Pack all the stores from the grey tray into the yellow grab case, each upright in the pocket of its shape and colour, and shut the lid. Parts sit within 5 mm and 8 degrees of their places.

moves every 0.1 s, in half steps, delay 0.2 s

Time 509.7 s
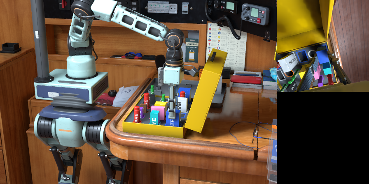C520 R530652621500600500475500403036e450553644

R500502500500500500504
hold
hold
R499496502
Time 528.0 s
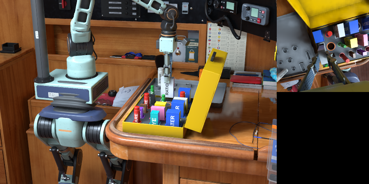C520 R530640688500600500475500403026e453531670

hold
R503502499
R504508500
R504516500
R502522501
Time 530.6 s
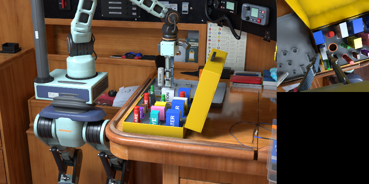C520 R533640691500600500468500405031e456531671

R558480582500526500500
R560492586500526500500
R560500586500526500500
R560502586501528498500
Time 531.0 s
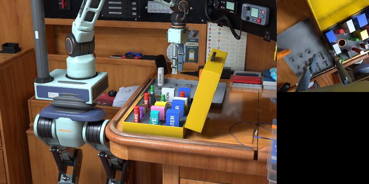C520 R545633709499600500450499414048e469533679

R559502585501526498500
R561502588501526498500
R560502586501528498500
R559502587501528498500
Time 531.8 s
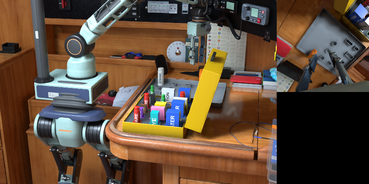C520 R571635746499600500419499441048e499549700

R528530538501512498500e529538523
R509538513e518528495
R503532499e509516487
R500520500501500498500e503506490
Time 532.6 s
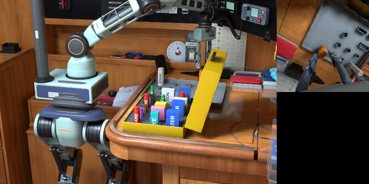C520 R578644755500600500414500450048e508559705

R502512501
R502526501
R502534501
R502532501
R499526502
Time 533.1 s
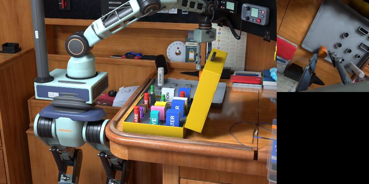C520 R578647755500600500414500450048e509561705

R499520502
R500510500
hold
hold
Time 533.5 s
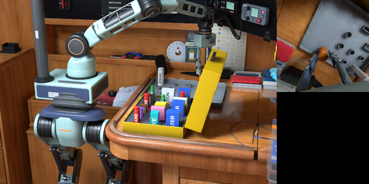C520 R578653756500600500414500450048e510563704

R500500500500500500484
hold
hold
hold
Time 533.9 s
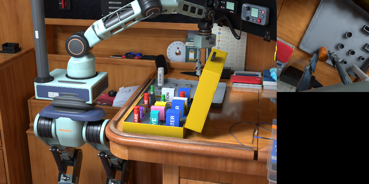C520 R578653755500600500414500450037e510563704

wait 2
R500488500
R498466499
R491446487
R476438463
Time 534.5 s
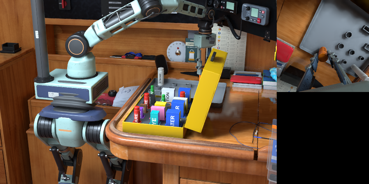C520 R578650755500600500414500450037e509561704

R460446436
R450458422
R446470415
R444474410
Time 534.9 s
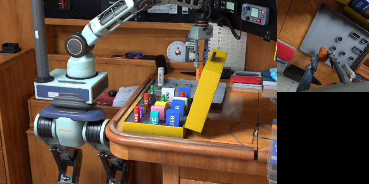C520 R569637741501600500414501450037e500550694

R444476410
R443478412
R443478412
R444476410
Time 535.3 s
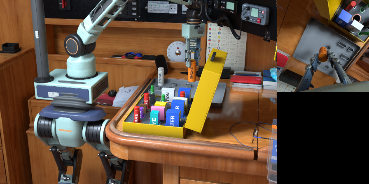C520 R556632722501600500414501450037e484540682

R442476409
R443478412
R443478412
R444478410
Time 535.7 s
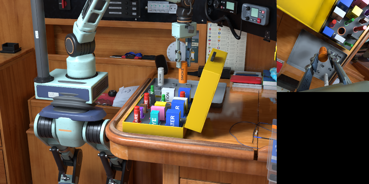C520 R545628704501600500414501450037e466533675

R444486410
R444496410
R450516422
R462540441
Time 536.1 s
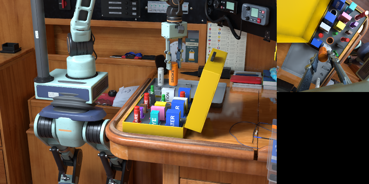C520 R533625685501600500414501450037e449528673

R481552466
R492550485
R499538497
R499526502
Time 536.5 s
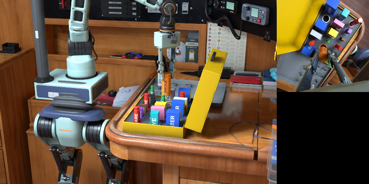C520 R527635676500600500414500450037e447530669

R500516500
hold
hold
hold
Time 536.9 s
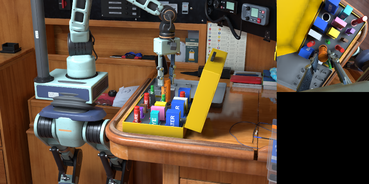C520 R527639676500600500414500450037e448531668

hold
R501504498
R501508498
R501516498
R498524499
R500530500
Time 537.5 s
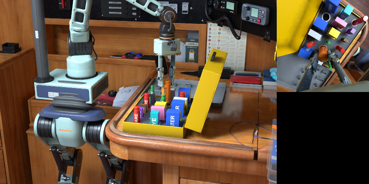C520 R527641676500600500414500450037e449532667

R500532500
R500534500
R498532499
R500526500
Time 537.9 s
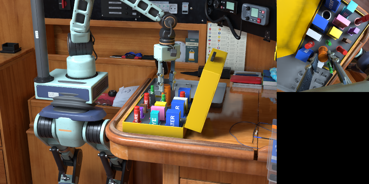C520 R527647676500600500414500450037e452534665

R500516500
R500508500
R500502500
hold
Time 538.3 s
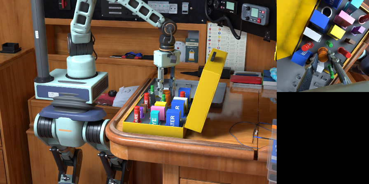C520 R527652676500600500414500450037e454535664

hold
R500502500500500500510
R500502500500500500504
hold
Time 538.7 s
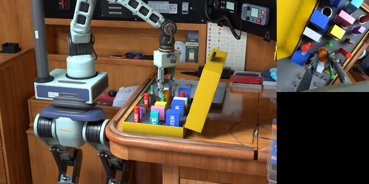C520 R527652676500600500414500450040e454535663

hold
R500488500
R500466500
R500440504500502500500
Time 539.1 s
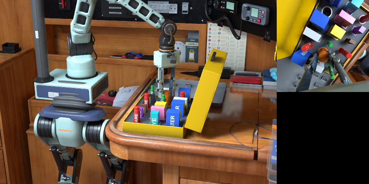C520 R527651676500600500414500450041e453535664

R499422515500508500500
R499422538500512500500
R499438569500514500500
R499460593500514500500
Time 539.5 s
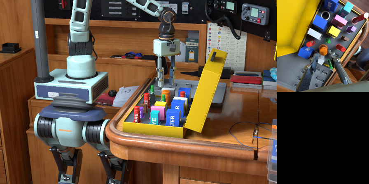C520 R527636679501600500411500454041e448529672

R497484606499516502500
R498500608501516503500
R499506606502516501500
R500508609503516499500
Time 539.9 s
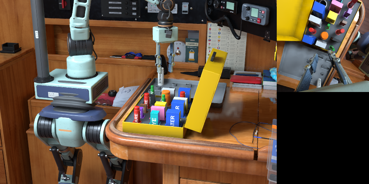C520 R527631702500600499406499465041e450524684

R500508609501516498500
R499508606500516500500
R498508608502516501500
R498508608503516499500
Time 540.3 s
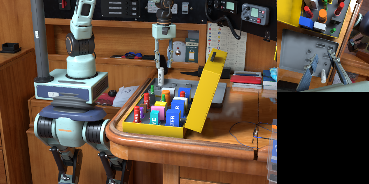C520 R527633729500600499402499478041e456523693

R498506608503516499500
R500508609501516498500
R501510607501516498500
R498514599503516499500
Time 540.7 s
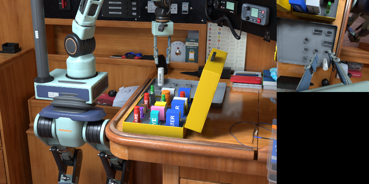C520 R526635750500600499401500489041e467525699

R498518590502514501500
R500524563500508500500
R500536531501504498500
R499536506
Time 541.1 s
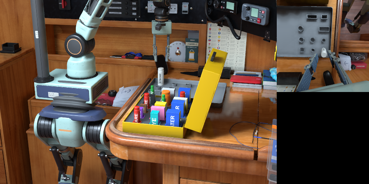C520 R526640769500600499400500499041e478530707

R498526499
R500514500
hold
hold
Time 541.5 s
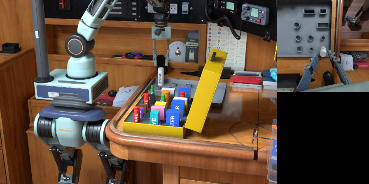C520 R526645769500600500400500500041e481531708

R500500500
hold
R500508500
R499520502
R498528504
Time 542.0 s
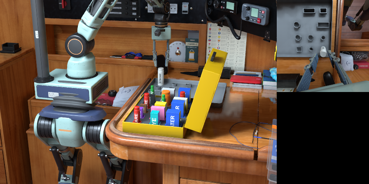C520 R526646770500600500400500500041e481531708

R499530502
R500528500
R500524500
R500518500
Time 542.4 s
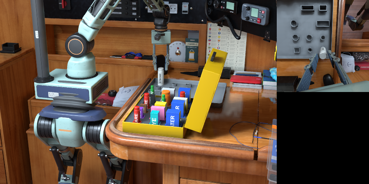C520 R526652770500600500400500499041e485534709

hold
hold
R500498500500500500483
hold
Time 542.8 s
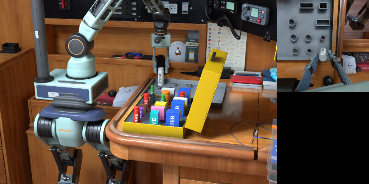C520 R526654770500600500400500499041e486535709

hold
hold
R500496500
R500478500
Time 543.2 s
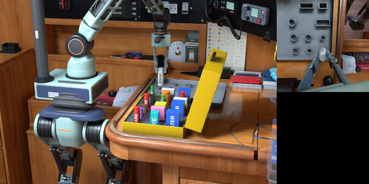C520 R526654770500600500400500499030e486535709

R500456496
R502444470
R504442442
R506454416
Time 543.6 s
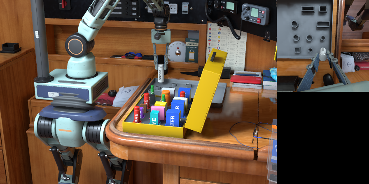C520 R526646767501600500400501499030e480531707

R507466401
R507476396
R507480396
R507480396
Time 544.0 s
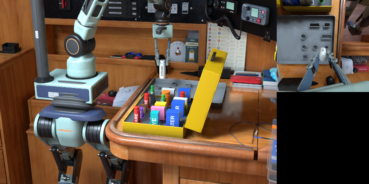C520 R527638747501600500400501499030e467525698

R506480394
R508480394
R508480397
R508480394
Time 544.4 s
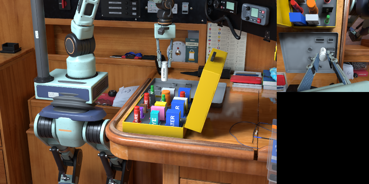C520 R529633724500600500400500499030e457523693

R506482394
R508480394
R508480394
R508480397
